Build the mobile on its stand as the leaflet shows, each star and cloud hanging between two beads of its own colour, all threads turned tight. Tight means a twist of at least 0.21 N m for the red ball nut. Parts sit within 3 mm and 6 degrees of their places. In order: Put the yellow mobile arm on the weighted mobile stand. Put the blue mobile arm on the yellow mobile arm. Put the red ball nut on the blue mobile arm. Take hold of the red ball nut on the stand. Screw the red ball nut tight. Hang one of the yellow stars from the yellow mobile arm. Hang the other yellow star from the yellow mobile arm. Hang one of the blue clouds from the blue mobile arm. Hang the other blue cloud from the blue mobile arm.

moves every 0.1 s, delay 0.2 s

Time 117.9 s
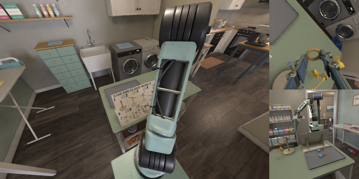C544 R565605421496569572533433566035e528510307 E473544

R532499464507524536500
R530499462506523538500
R529500460506522539500
R527500459506520539500
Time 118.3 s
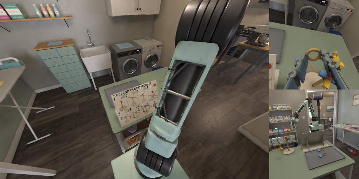C544 R577605407493557582579453539035e533509302 E473544

R526501457506518540500
R525503455505516541500
R522506455505514541500
R518519459504511536500
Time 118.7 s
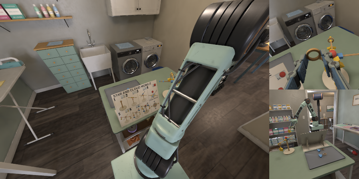C544 R589605385491540591599514504035e545511298 E473544

R513535468503507528500
R508549482502504517500
R503556493501502507500
R500554499
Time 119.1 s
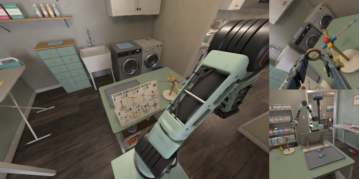C544 R596612370489529595582556493035e557518300 E473544

R500549500499500500500
R500533500
R500518499
hold
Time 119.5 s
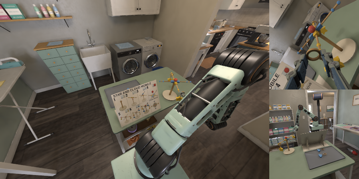C544 R596635368488526596578562493035e573534307 E473544

hold
R500500500
hold
hold
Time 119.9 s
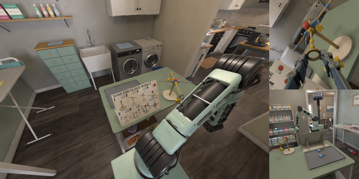C544 R596639368489527596578562492035e575538308 E473544

hold
R500500507
R499501514499500499500
R499501519
R500500522
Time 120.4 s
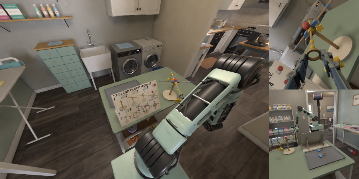C544 R596640371488528595579561492035e575538310 E473544

R501501522
R502503520
R501505514
R500505507500500500500
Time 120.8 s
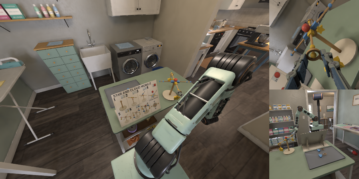C544 R597640380488528595579561492035e573539313 E473544

R500503502
hold
hold
R500500500500500500518
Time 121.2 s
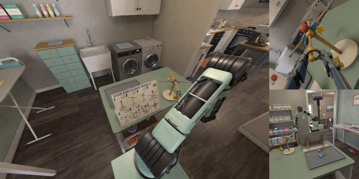C544 R597642382488528595579561492035e573540314 E473544

hold
hold
hold
hold
hold
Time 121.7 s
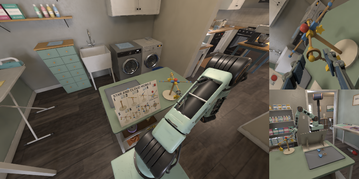C544 R597642382488528595579561492054e573540314 E473544

hold
hold
hold
hold
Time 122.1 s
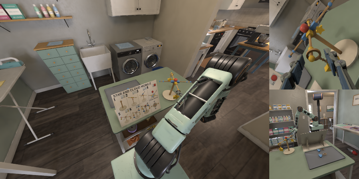C544 R597642382488528595579561492054e573540314 E473544

R500500500500500500467
hold
hold
hold
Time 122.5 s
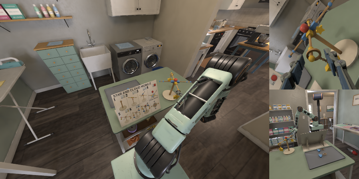C544 R597642382488528595579561492050e573540314 E473544

hold
hold
R501500499
R501500498501500503500
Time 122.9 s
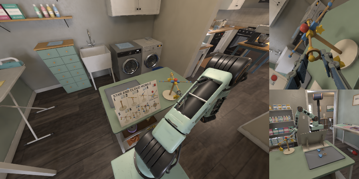C544 R597642382488528595579561492035e573540314 E473544

R501500498501501505500
R501500499
hold
hold
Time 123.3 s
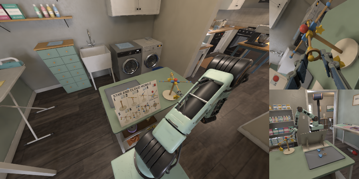C544 R597642381488527596576564492035e575541313 E473544

hold
R500500500500500500518
hold
hold
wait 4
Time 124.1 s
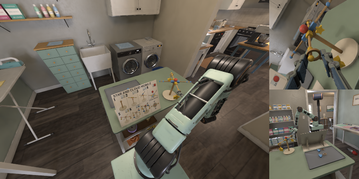C544 R597642381488527596576564492043e575541313 E473544

hold
hold
hold
hold
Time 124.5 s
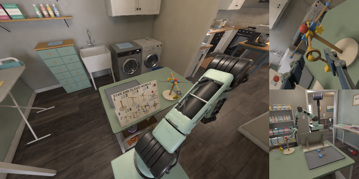C544 R597642381488527596576564492053e575541313 E473544

hold
hold
hold
hold
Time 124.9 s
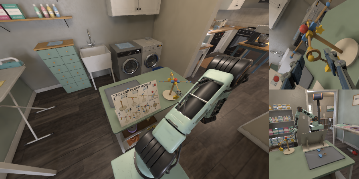C544 R597642381488527596576564492053e575541313 E473544

hold
R500500499
R501498494
R502494487
R504488477e499491491
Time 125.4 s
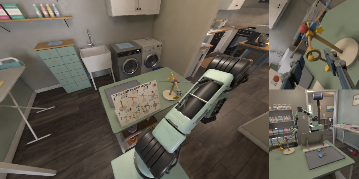C544 R597642381488527596576564492053e575541313 E473544

R505481470
R504470477
R502460487
R500449496
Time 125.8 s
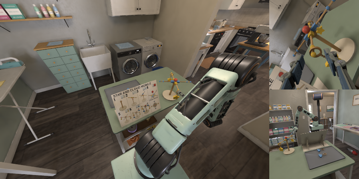C544 R599635371489527596576564491053e572534307 E473544

R499444501500499499500
R495450509499498492500
R490463519498496482500
R484479531495492467500
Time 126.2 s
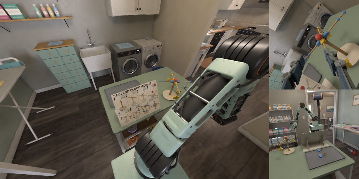C544 R599613370489527595578563491053e558518300 E473544

R479493539492489454500
R476499541491485448500
R473500540490482447500
R473500539489478448500
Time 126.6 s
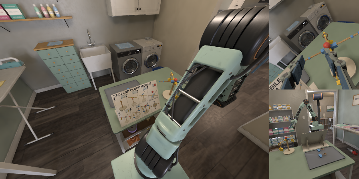C544 R592606384495542590599513500053e540509298 E473544

R472501537488476450500
R472501535487474451500
R471501532487472454500
R470500530487470456500
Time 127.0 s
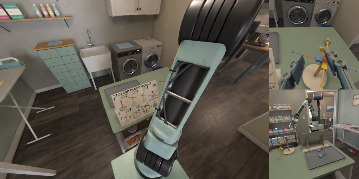C544 R582606399503558581581451531053e531507298 E473544

R470500529486468458500
R469500528486466460500
R469500525486465461500
R467500523486464462500
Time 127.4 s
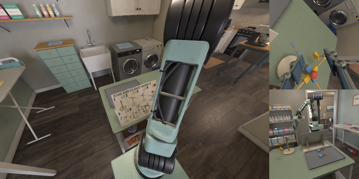C544 R570606413512570570514429569053e523507302 E473544

R466501520487464464500
R466501519486462464500
R466501517486461465500
R464500515486461466500
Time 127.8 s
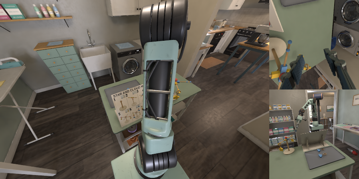C544 R555606424519578560433465566053e509512312 E473544

R464501513486461467500
R463501511486460467500
R462501510486460467500
R461500508486460468500
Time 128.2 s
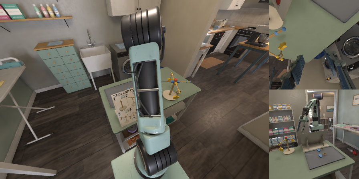C544 R540606431524580554403519516053e500515316 E473544

R460500506486460468500
R461501504486461467500
R460503502486462467500e476508501
R459512500485463467500
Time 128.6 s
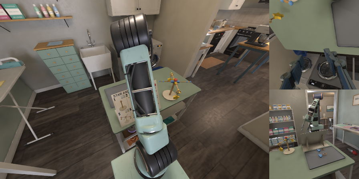C544 R523607435531580552433557453053e492518318 E473544

R458523498484463465500
R458538497483463464500
R457550495482465464500
R456556493481467465500
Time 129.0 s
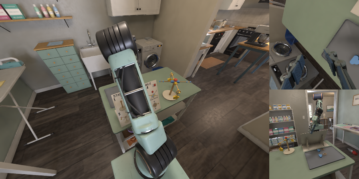C544 R505613436541575552503556417053e480525321 E473544

R455556490482470466500
R455556488486477473500
R454557486490484481500
R454558485495492491500
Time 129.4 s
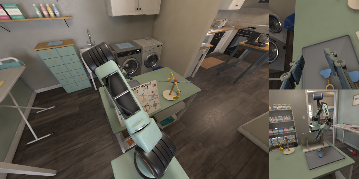C544 R488634434551568553557519420053e467538325 E473544

R457556485498498497500
R469552489
R481546493
R491532496
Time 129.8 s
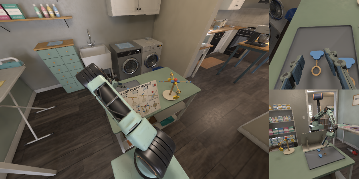C544 R469659429555564554570499428053e453558328 E473544

R497516498
R500505500
R501501500500499501500
hold
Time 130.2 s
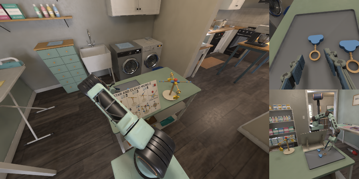C544 R463673427555564554570500428053e449570329 E473544

hold
hold
hold
R503506505
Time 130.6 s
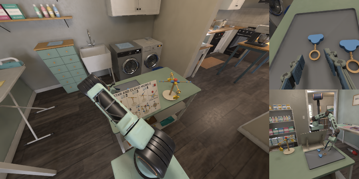C544 R463673427554564554570500429053e449569329 E473544

R507513510
R511521515
R512524516
R510520512
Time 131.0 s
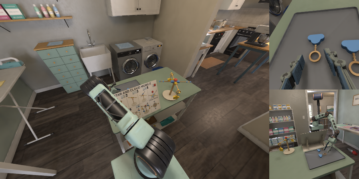C544 R465677429555564554570500429053e450572330 E473544

R505511506500499500500
R502504502
hold
hold
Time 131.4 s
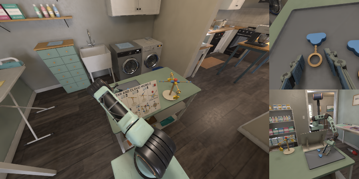C544 R469684434555564554570500429053e452580335 E473544

hold
R500500500
hold
R500500500500500500467
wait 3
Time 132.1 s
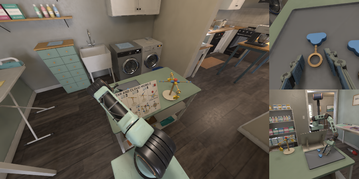C544 R469684434554564554571500429053e452580335 E473544

hold
hold
R500498500
R500493500
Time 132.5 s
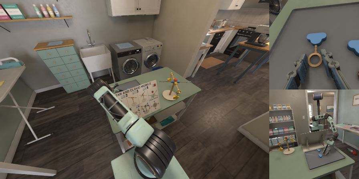C544 R469684434554564554571500429035e452580335 E473544

R500481500
R500464500
R501450501
R502441503
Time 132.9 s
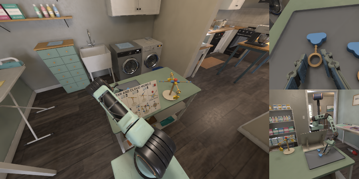C544 R469680434554564554571500429035e453576334 E473544

R509437511
R520437522
R531444532500500501500
R538451538500500503500
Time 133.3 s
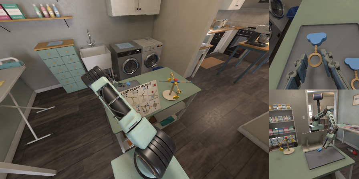C544 R471656436554564554571500429035e457558332 E473544

R542465539500500511500
R541483534499500522500
R541494528497501529500
R542497523494503533500
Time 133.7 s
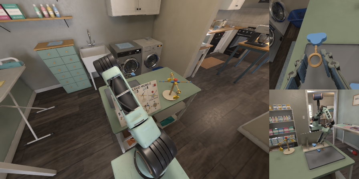C544 R487636450549569553570505429035e473548337 E473544

R540499518492504532500
R540498514491506529500
R540499507491508525500
R539500501491509522500
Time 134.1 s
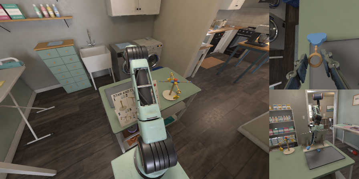C544 R507634460513588545556531423035e512545347 E473544

R538501496493509519500
R538501491494509517500
R538501485494509518500
R538500480495509520500
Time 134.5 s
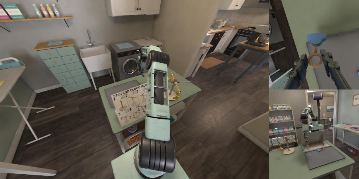C544 R521634460491593536537536414035e527550349 E473544

R538500475494509523500
R537500469492508525500
R536500464490506526500
R535500458489504526500
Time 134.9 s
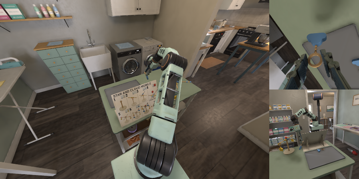C544 R539634449465588531510537408035e552553342 E473544

R534500455490502521500
R530500456494500512500
R522506463496499505500
R513514476
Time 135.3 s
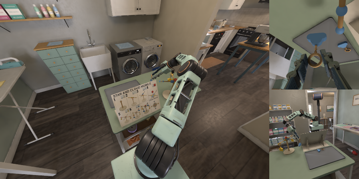C544 R553634431439576524494526404035e569557332 E473544

R505517489
R502510496499500500500
hold
hold
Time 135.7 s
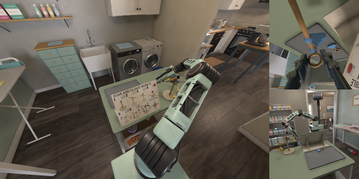C544 R558638422437574522494524403035e572557329 E473544

hold
hold
hold
R506501500501500499500
R514501500
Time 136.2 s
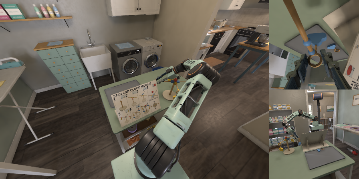C544 R558638422437574522494523403035e572557329 E473544

R520501499
R523501499
R523502499501500499500
R520504499
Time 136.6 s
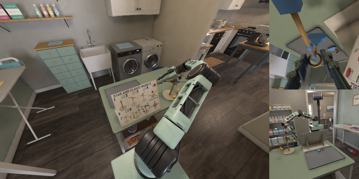C544 R564639421438575522494524403035e574561329 E473544

R514505500500500500500
R508506500
hold
R500501500
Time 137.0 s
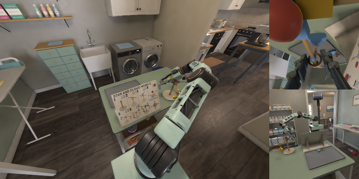C544 R572640421438575523494525403035e575565330 E473544

hold
hold
R500501500500500500519
hold
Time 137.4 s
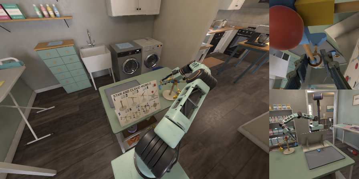C544 R572641421438575523494525403035e575566330 E473544

hold
hold
hold
hold
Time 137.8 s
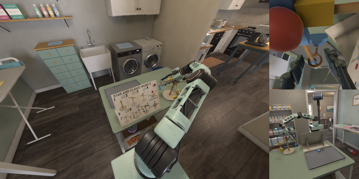C544 R572641421438575523494525403054e575566330 E473544

hold
hold
R502493500
R504484499
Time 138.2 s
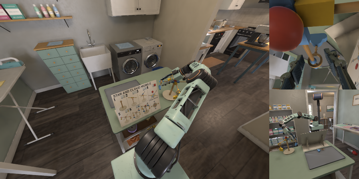C544 R572641421438575523494525403054e575566330 E473544

R506463498
R507447498
R501449502502500498500
R490464509504501497500
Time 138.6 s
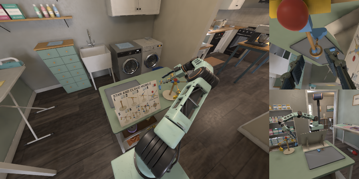C544 R574630420438575523494525403054e575563329 E473544

R474482522508503493500
R462494532512505489500
R453500536513506486500
R451501535513506483491
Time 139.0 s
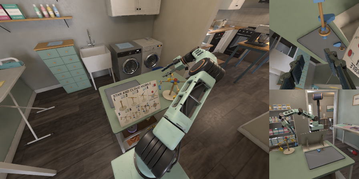C544 R568617427445577531494533406054e571551327 E473544

R451501530512506482500
R450500526511506481500
R451501521509506481500
R452501516507505480500
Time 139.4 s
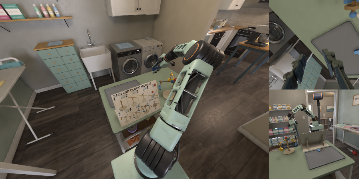C544 R545618443472582550498552415045e552532326 E473544

R454501510505505480500
R455500505503505481500
R456500501501505481500e431494502
R457500497500505480500e434500500
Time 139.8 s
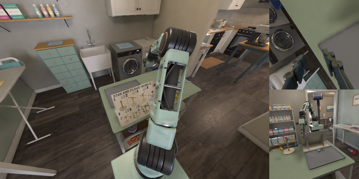C544 R525618448499582557508557418045e524524329 E473544

R457501491499505479500e431505498
R456500487497506478500e432511497
R457500481495507478500
R459500477493507478500
